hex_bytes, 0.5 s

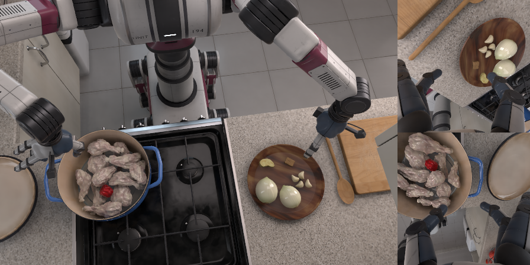R -378 885 256, -20 98 -5, -95 -21 -22, 64, tips 0 -42 145, 23 103 129, 0 40 147, -23 103 129. L 363 989 335, -13 97 -18, -53 -22 -82, 91, tips 0 58 145, 23 -103 129, 0 -51 147, -23 -102 129. Camera 1100, 0 94 34, 100 0 0

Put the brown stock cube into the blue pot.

540ADD83C8008008017CA80080080080080080080080080080080080077A9428CE8F48177BF7E380077480480080080080087B802800800800
